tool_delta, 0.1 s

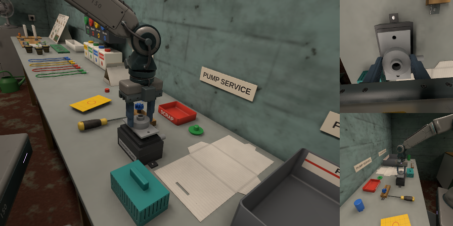R -59 285 493, -1 100 0, 78 0 62, 53. Base. Camera 400, 5 46 89, 100 -10 0

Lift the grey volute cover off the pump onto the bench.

R499489475500500500490 B500500500
